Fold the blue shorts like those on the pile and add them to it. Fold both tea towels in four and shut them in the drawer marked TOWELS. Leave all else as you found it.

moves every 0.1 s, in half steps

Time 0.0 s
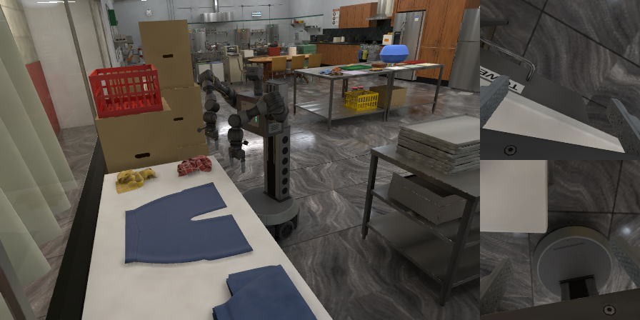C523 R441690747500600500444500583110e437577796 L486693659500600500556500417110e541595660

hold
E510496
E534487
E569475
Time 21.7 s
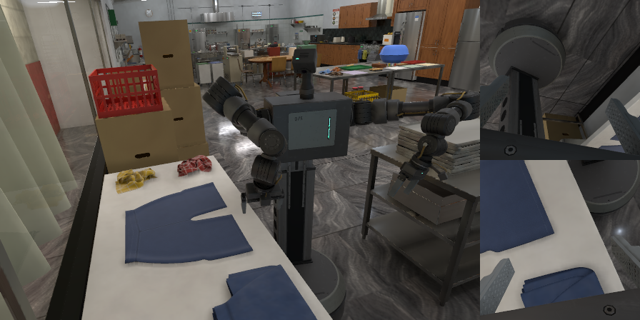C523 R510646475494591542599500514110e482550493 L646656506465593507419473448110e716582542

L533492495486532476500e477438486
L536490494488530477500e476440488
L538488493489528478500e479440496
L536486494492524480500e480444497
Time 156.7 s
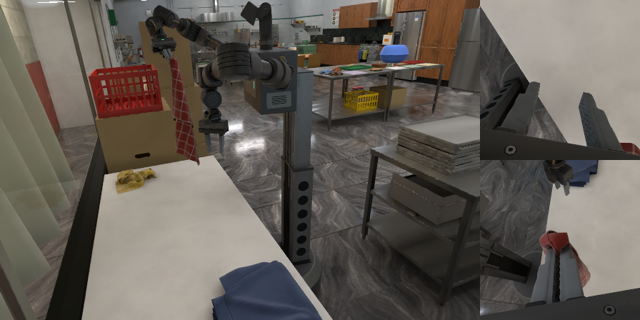C523 R418532617541571442418501443003e431499710 L468614537500600500406500535046e493523487

E570455
hold
hold
hold
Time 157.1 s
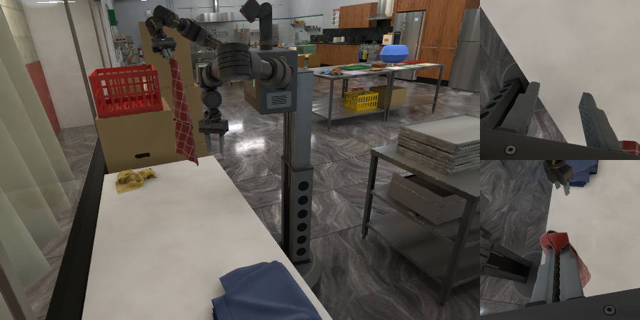C523 R418532617540571442418501443003e431499710 L468614537500600500406500535046e493523487

hold
hold
hold
hold
R493496495500514500500 L486500507497510504500
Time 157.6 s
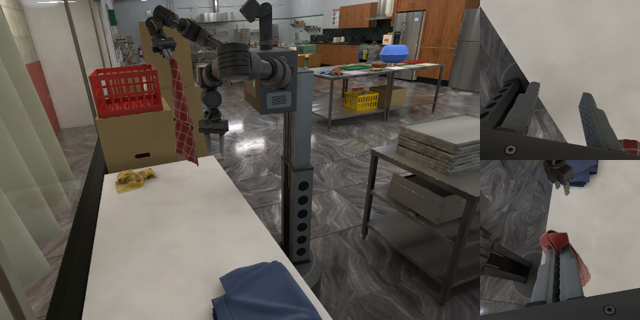C523 R418532617540571442418501443003e431499710 L468614537500600500406500535046e493523487

R484494489500526500500 L471498513493520505500
R478492487498532500500 L460498518490528508500
R476494489498532500500 L458498518490528508500e456482534
R476494487498534500500 L460498518490528508500e458480535
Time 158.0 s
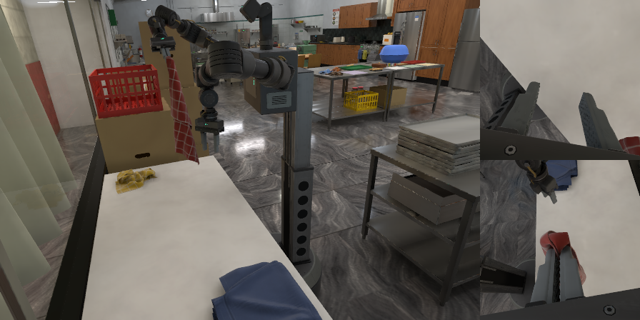C523 R415531615529571435409500459003e430502713 L462614540495600495413498549046e486521492

R478494485500534502500 L462496517490526508500e460484535
R481494484500532502500 L464498517492526509500e465492532
R481494484500532500500 L464498517492528511503
R477494483500534500500 L464496517492528509500
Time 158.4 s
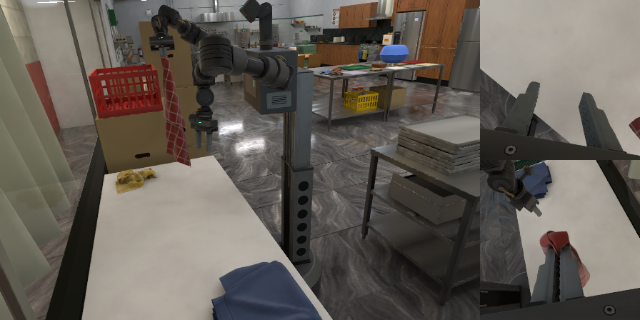C523 R411530612514571431402500480003e429503714 L454614543488599491424497564046e478519498

R474494487500534500500 L464496519490528508500
R474494487500532500500 L463496521490528508500e468482536
R476494487500532500500 L465496522490528510500e472472539
R476494487500532500500 L465494522492526511500e476476538
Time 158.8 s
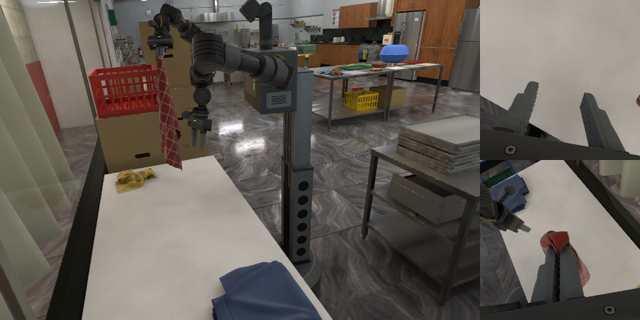C523 R405529609498571429400500503003e430502713 L447613547480597487437497578049e472516505

R476496487500534500500 L469496522492526509500
R475494485500534502500 L467494524492528509500
R475496485500532502500 L469494522490528508500
R474494487500532500500 L469494524491526513500
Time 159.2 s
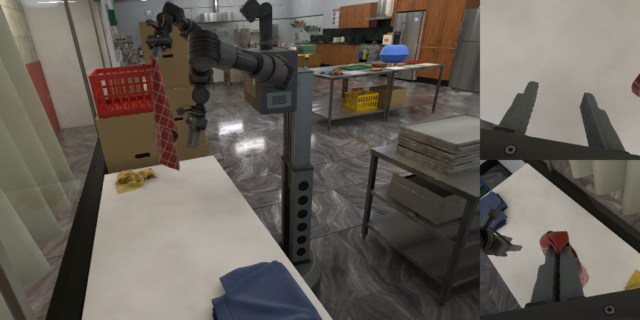C523 R401528606482571432403500525003e430500710 L441612552472595486453499588049e468514511

R474496487498532500500 L468494526495524515500
R474494487500534500500 L470494529496522518500
R474496487500534500500 L470494527496522518500
R475494485500534500500 L470494527498522520500
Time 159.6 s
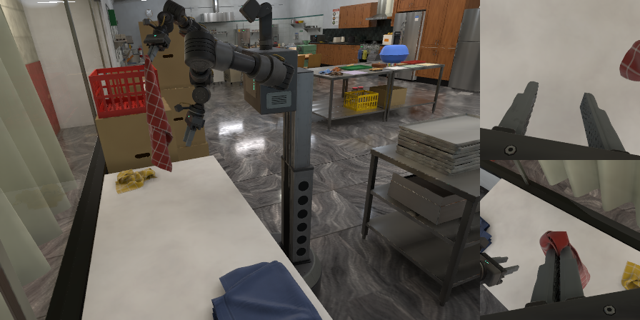C523 R395527604468571437411500546003e431497704 L434611557460591488467498595049e465515515

R472496486500532502500 L468492526498522520500
R472496486500532502500e512476462 L470490529498522520500
R472496488500532500500 L470490529498522518500
R472496488500534500500 L472492529498522518500
